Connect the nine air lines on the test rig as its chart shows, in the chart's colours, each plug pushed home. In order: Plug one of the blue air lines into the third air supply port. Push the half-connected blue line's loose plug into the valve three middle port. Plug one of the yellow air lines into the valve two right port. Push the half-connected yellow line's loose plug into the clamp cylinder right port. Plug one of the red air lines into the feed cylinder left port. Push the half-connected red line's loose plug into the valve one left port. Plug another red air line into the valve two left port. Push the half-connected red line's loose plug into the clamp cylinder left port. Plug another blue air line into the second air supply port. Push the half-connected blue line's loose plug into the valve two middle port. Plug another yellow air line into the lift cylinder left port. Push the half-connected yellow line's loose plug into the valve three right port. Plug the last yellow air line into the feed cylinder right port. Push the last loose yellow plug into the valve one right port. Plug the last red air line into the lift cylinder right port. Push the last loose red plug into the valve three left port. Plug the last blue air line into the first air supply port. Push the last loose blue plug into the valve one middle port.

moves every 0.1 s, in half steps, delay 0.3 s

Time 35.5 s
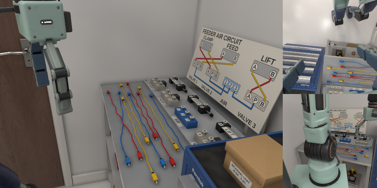C525 R455552345500600500441501581138e377445365

hold
B501502498
B504506493
B509511487
B514517481
B517521475
B521526470
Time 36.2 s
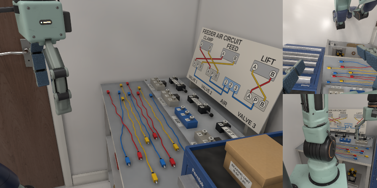C525 R454552345500600500442500582138e377445366

B523529466
B526532462
B528534460
B528534460
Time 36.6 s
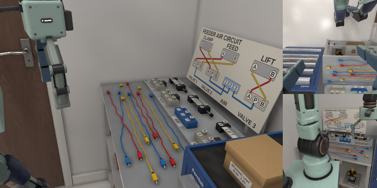C525 R453552351500600500449500586138e378445377

B528534459
B527533460
B525531463
B523528466
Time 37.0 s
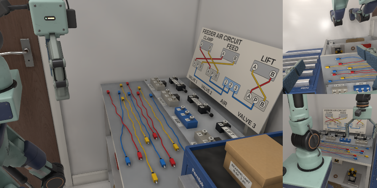C525 R453552361500600500460500592138e381445395

B520524471
B516520477
B513516481
B508511487
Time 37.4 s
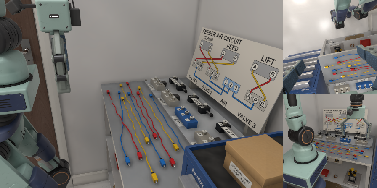C525 R453552369500600500470501595138e385445412

B504505494
hold
hold
hold
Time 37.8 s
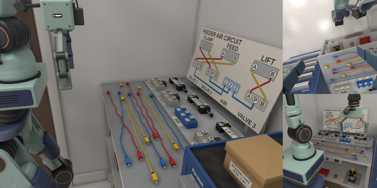C525 R453552373500600499475501597138e389445420

hold
R522514505497490506486
R547530510496476514461
R571548517494466519500
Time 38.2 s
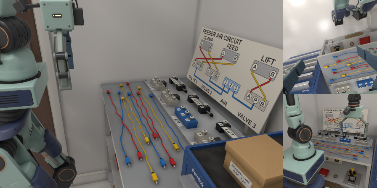C525 R453552373500600500475501597138e389445420

R584558518489458521460
R592562521485454522460
R594562523483454520460
R594564525483452520467
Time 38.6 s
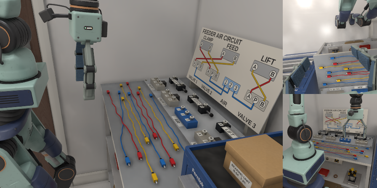C525 R465560375489599495456500590109e404446420

R592564523482452518467
R590562523480454514500
R588560525478454512487
R588560525477454509500
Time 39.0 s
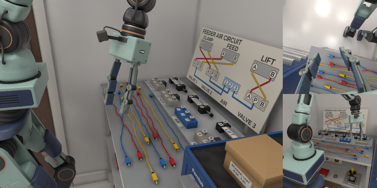C525 R486574380477595477427499569051e433455425

R588560523475454509492
R588560523475452507500
R584560524475454503500
R582558522474454499500
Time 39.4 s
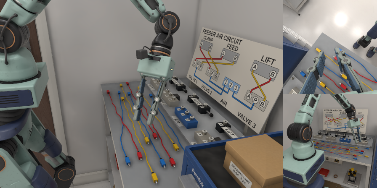C525 R505587386479586454408499540029e452469434

R584560522474454499500
R582558522474456497500e521582573
R576554519474458495500
R560544517480464496500
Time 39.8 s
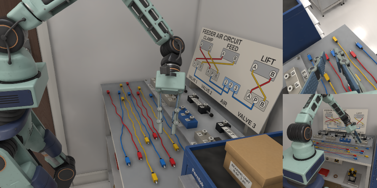C525 R524601391495575434400499506026e463486447

R543530511487474494500
R524514503493484495500
hold
hold
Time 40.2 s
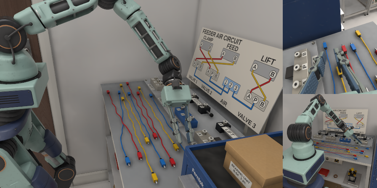C525 R538612395516563424402499479026e467503461

hold
hold
hold
hold
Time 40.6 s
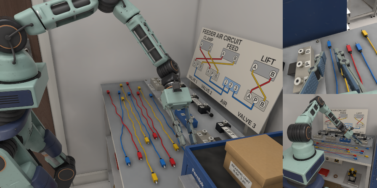C525 R540613395520561424403500474026e467506464

R500498498
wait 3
R507508475500502500497
R514518447
R518526432502502500495
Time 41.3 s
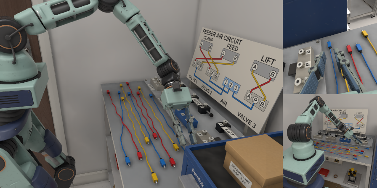C525 R540613395520561424403500474026e467506464

R518530432500502500500
R514534449500502500500
R508534469
R504520486
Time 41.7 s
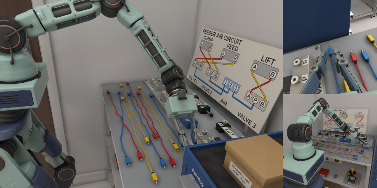C525 R543617384519562423403500476021e471510458

hold
R500500500
R500500500500500500479
hold
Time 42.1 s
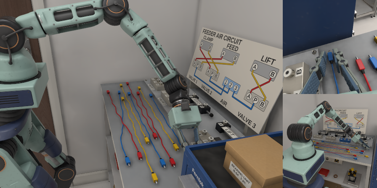C525 R545623377518562423403500477021e475517453

hold
hold
hold
hold
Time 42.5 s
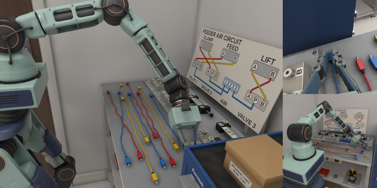C525 R545623377518562423403500477013e475517453

hold
hold
R500472502
R501442506506504501500
R505428523518516502500
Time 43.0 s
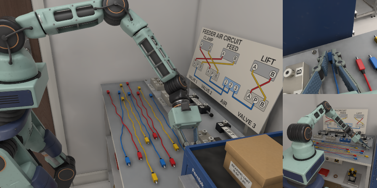C525 R545623377518562423403500477012e475517453

R510424535532528506500
R511428546539534507500
R508434547542536503500
R508442549542536499500
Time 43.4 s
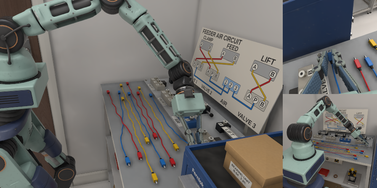C525 R545611381512568428401501484012e473507449

R508448549543538497500
R506458547541538495500
R506464547539540491500
R503470545538542488500
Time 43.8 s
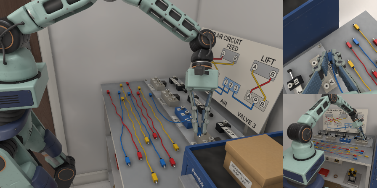C525 R547597391495587451401501511012e472497433

R503476545536544486500
R503482545532544484500
R500488546530544483500
R500492546528544481500
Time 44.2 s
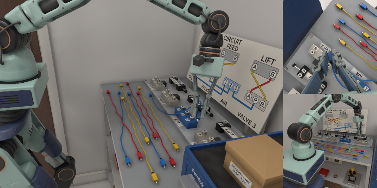C525 R548589401492598480409501541012e471494424

R501496544527546477500
R498498546523546475500
R499500546519544476500
R499502546517544476500
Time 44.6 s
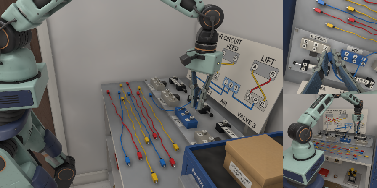C525 R549587411504600503428500569012e466486419

R498504548515544474500
R498506548512544471500
R498512546510542469500
R501522540508538469500
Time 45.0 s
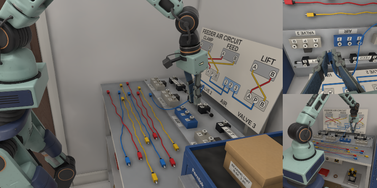C525 R549587421526596513456500590012e457474420

R500532534506534470500
R499538524501524474500
R500538516501516478500
R501522506501508488500
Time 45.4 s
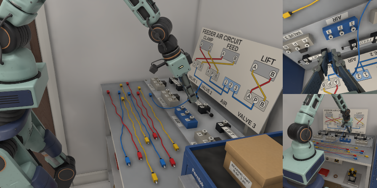C525 R548591431551586507485500599012e451468425

hold
R500500500
hold
hold
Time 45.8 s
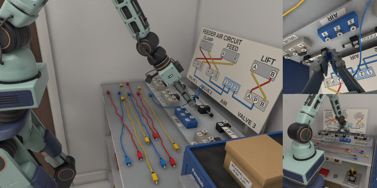C525 R548597434562578502496501600012e454471425

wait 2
R502514500
R504530502
R504540502
R500538500
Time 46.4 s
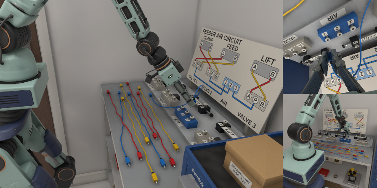C525 R548598434562579502496501600012e454471425

R498532500
R500522500
R500522500
R500524500
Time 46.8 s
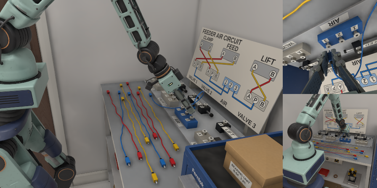C525 R549606434562579502496501600012e459476423

R500530500e518520488
R500536500e518524488
R500532500
R500522500
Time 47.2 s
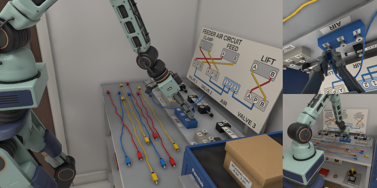C525 R549609434563578502496501600012e462479422

R500510500
R500496500
R500494500
hold
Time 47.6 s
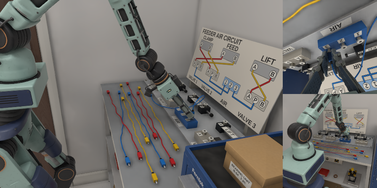C525 R549611434563577502496501600012e463481420

hold
hold
R500494500500500498510
R500494500500500498508
hold
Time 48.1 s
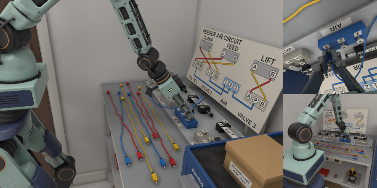C525 R549611434562579502496501600012e462480421

R498502500
hold
hold
hold
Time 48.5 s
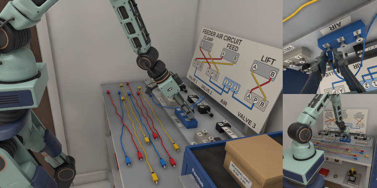C525 R549610434562578502496501600020e462480421

hold
hold
hold
R500502500
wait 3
R482476500500498504500
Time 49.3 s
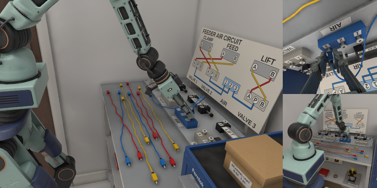C525 R549610434562578502496501600020e462480421

R464452500499498510500
R450426498498496516500
R446412500499492522500
R452402500498492532500e421438569
R459398505497492540500e435456573
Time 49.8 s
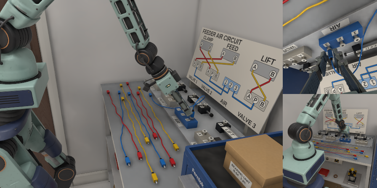C525 R545605434560580502495501600020e457474423

R468416518497506544500
R474444533497524544503
R480470546497538540500
R486488553500544536500
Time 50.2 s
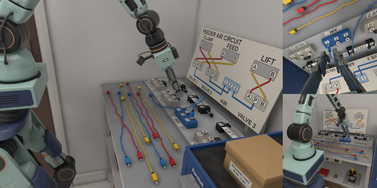C525 R534584435541591505489500599020e441461435

R490500553504546533500
R490504551506546531500
R490508551508546531500
R492512553513546530503
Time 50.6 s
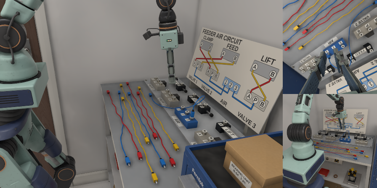C525 R530576444513599499514499599023e443465448

R490520551517544528500
R488526551519542526500
R490534551521540525500
R490540553525540525500
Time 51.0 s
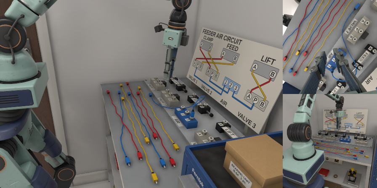C525 R528577455490599505547500588024e453475452

R488548553527540523500
R485556555530540522500
R485564555532538520500
R483572554534536518500
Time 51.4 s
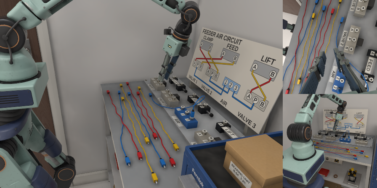C525 R525585467475593526573500569026e462485450

R484578552534534516500
R482578552535534512500
R485564542529528508500e523540479
R488548531522522505500e516532484
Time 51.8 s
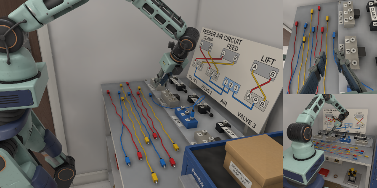C525 R522596478472582551588500548026e468493445

R494528517512512501500
hold
R498502500500502500500
hold
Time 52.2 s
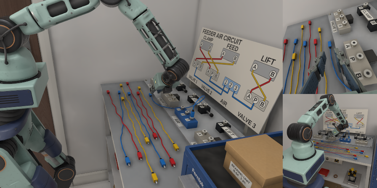C525 R518613489480563575597500526026e474503439

R500500502500500500497
R493506521500502500500
R487514545498504500497
R480520562498506500500
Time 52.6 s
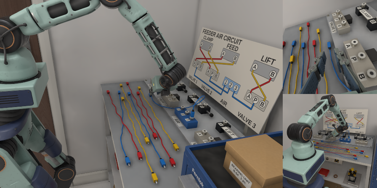C525 R518614489482562576597500523026e474503439

R478522568500508500500
R484524552500506500500
R492524531
R494518513
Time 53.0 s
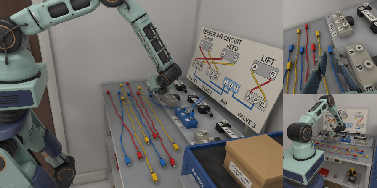C525 R516616498484562577598500521020e473503442

R493510505
R494508501
R496514502
R498512500500502500500
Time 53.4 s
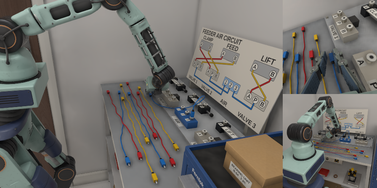C525 R513622506486562577598500518020e474505446

hold
hold
R500500500498500500480
hold
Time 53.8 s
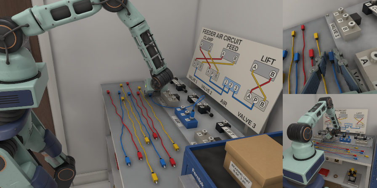C525 R512624506486562577598500518020e474507446

hold
hold
hold
hold
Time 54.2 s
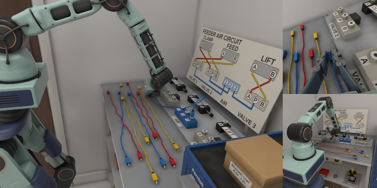C525 R512624506487563577598500517013e474506446

R502470496500498500500
R507438489494494499500
R519424462478484495500
R532430437463474492500e463446538
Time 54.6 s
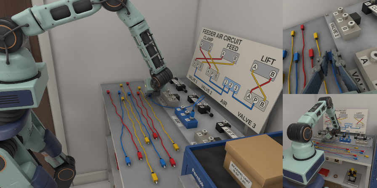C525 R512624506487563577598500517012e474506446

R542432420455470487500
R542440414454468482500
R543444410454466480500
R543446408454466478500
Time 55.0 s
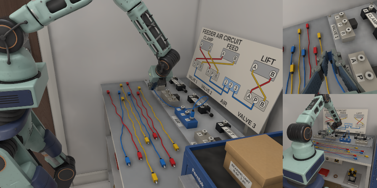C525 R516609498482574565596499528012e468494450

R544452405457466475500
R546460399459464471500
R550466389461464469500
R551474381462466467500
